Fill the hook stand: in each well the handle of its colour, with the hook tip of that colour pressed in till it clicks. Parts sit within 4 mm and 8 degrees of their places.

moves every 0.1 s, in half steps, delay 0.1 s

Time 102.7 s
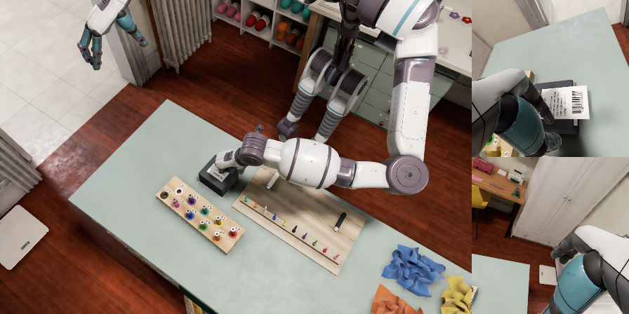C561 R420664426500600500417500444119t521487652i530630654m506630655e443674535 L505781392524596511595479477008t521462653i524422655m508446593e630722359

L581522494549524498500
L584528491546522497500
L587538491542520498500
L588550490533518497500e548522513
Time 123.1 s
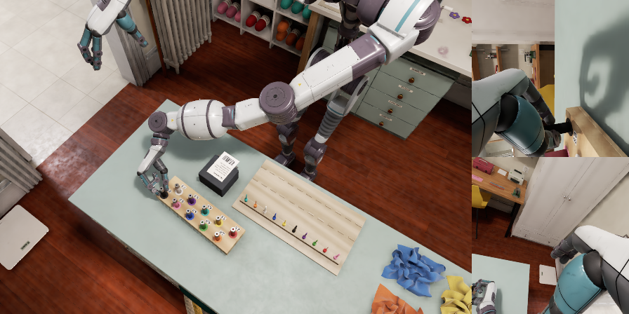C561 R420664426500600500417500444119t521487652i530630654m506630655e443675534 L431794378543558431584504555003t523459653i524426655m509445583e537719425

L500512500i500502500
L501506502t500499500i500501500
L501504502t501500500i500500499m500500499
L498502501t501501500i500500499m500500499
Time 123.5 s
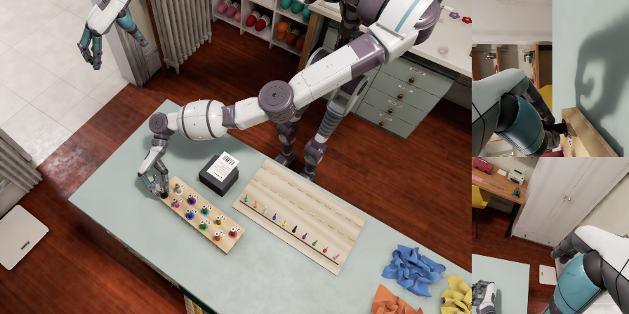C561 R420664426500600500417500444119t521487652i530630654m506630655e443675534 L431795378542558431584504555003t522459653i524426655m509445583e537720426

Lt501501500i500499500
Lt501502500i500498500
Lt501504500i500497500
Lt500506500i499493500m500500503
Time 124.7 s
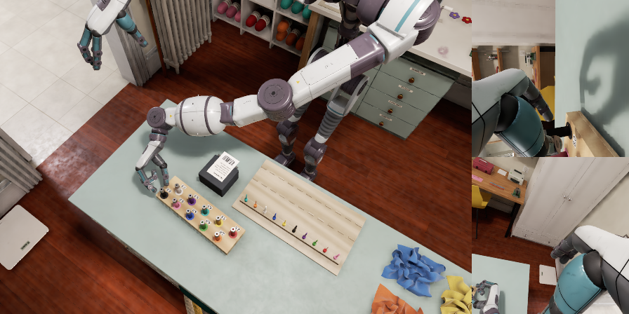C561 R420664426500600500417500444119t521487652i530630654m506630655e443675534 L429789385542559431584504554016t522467653i523417654m509444590e536718425

L543444520505496504500t500499500m500501503
L570446502508496507500t499496500i500504500
L585450490510494510500
L599454477514492512500t500497500e585498381
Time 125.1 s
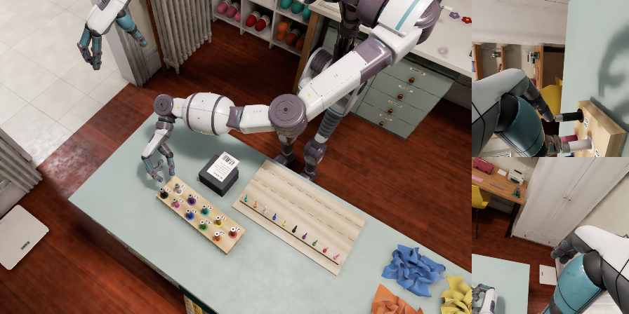C561 R420664426500600500417500444119t521487652i530630654m506630655e443675534 L441779387539564434583507556011t521464653i523420655m509445593e548717403

L605458472518490514500m500500499e598500387
L610464466521490517500t501495499i501505499m500500497e608506394
L612470462522488519500t500499500i500501500m500501500e617512405
L613476456522488519500t500499500i500501500e622514416
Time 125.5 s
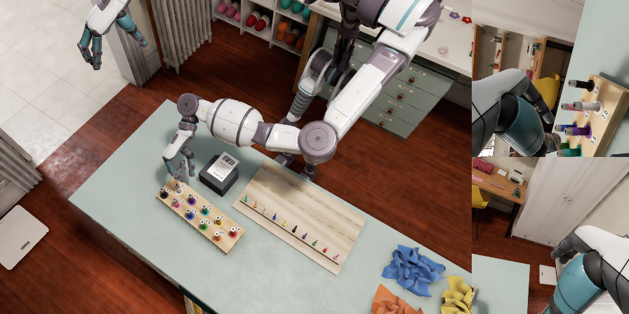C561 R420664426500600500417500444119t521487652i530630654m506630655e443675535 L465771381532579448578510562006t522461653i524423654m509446592e571718380

L612482455522488519500t500502501i500498501m500500502e627514425
L613486454522488519500t500499500i500501500m500499500e631514435
L612488452523490520500t500495499i500505499m500499497e639514444
L612492452521490521500t500501500i499500500m499500500e645512452
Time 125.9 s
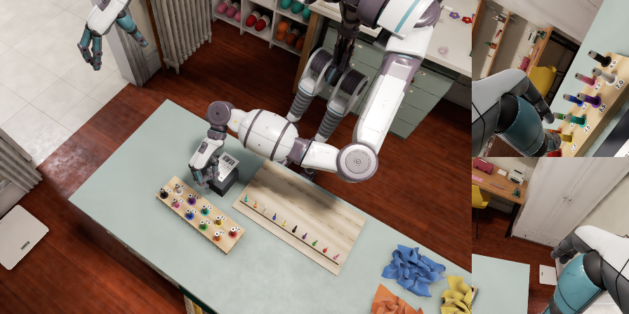C561 R420664426500600500417500444119t521487652i530630654m506630655e443675535 L485769373523589461573510567005t522460653i524424654m509445592e598721366

L612496449521490521500t500502501i500498501m500500501e646506461
L612502449523490520500e650504468
L611504448523490520500i500499500e654498477
L609508449523490520500e656492486
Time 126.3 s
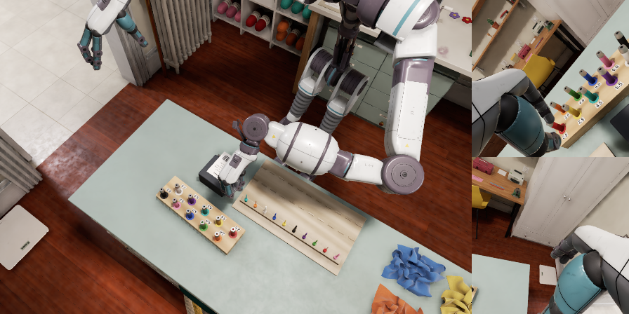C561 R420664426500600500417500444119t521487652i530630654m506630655e443675534 L507769364511597477567510574008t522462654i524422655m509445593e630722359

L609508449521490521500e658482495
L609514449521492521500e656474503
L609518449520492520500e654466510
L609524449519492518500e647460518
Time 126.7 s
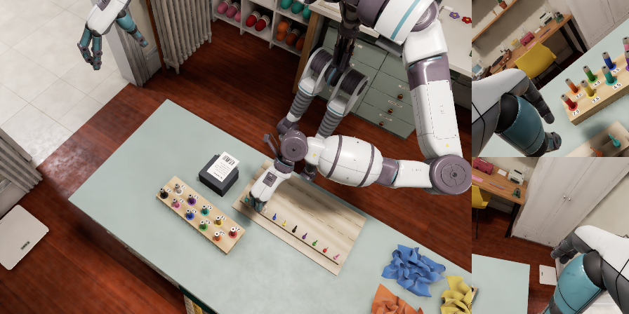C561 R420664426500600500417500444119t521487652i530630654m506630655e443675535 L529772354497600492561508579008t522462654i524422655m509445593e662717359

L609528449518494517500e639452524
L608532450514496512500e623448526
L602536452509496508500e605448525
L580538464505498506500
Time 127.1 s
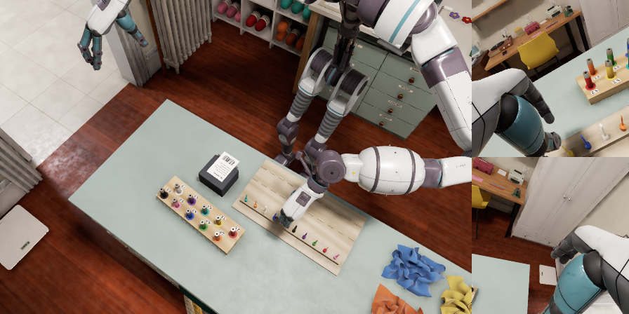C561 R420664426500600500417500444119t521487652i530630654m506630655e443675535 L551778344488599501557506582008t522462654i524422655m509445593e688707364

L550532477
L524522489
hold
hold
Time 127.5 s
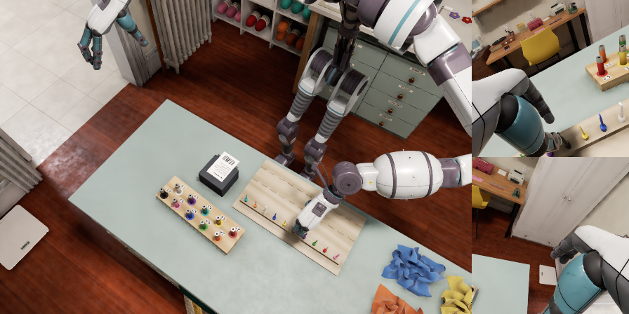C561 R420664426500600500417500444119t521487652i530630654m506630655e443675534 L558783341487599502557506582008t522462654i524422655m509445593e694704366

hold
hold
L500500500
hold
Le500516507
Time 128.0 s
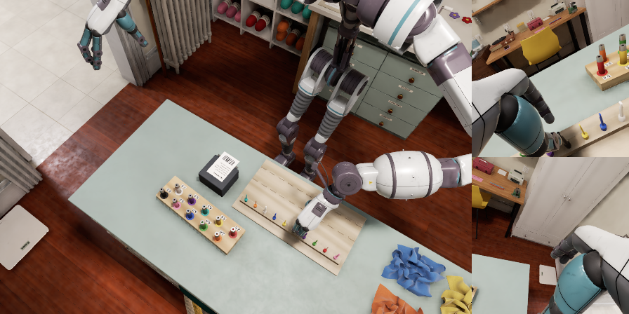C561 R420664426500600500417500444119t521487652i530630654m506630655e443675534 L558783341487599502557506582008t522462654i524422655m509445593e694704366

Le504528512
Le504532515
Le503530513
Le503528513
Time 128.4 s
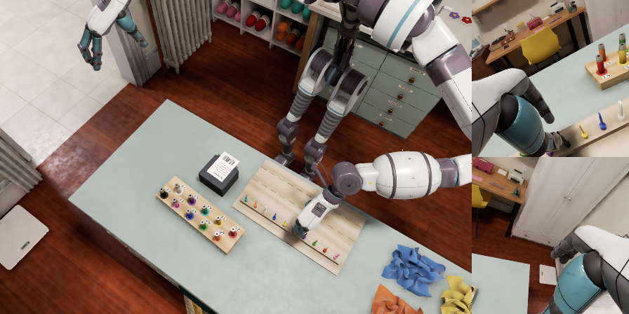C561 R420664426500600500417500444119t521487652i530630654m506630655e443674534 L558783341487599502557506582008t522462654i524422655m509445593e695709369

Le502532516
L499500498e502532516
Le500522510
hold
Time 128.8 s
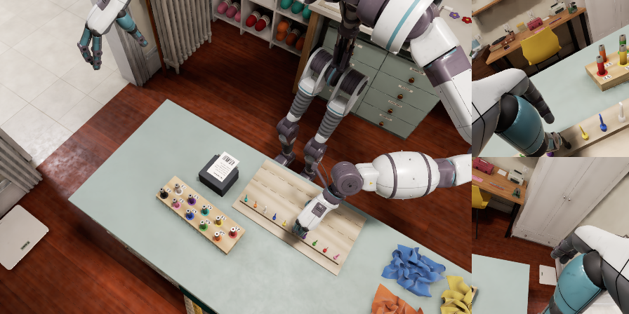C561 R420664426500600500417500444119t521487652i530630654m506630655e443674535 L558783341487599502557506582008t522462654i524422655m509445593e695715372

hold
hold
hold
hold
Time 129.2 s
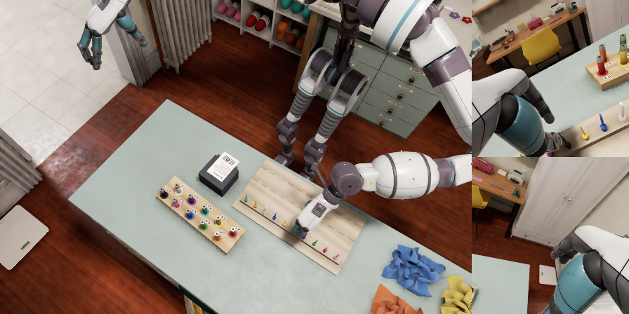C561 R420664426500600500417500444119t521487652i530630654m506630655e443675534 L558783341487599502557506582008t522462654i524422655m509445593e695715372

hold
L500502503
L500524503
L500546503
L501554502
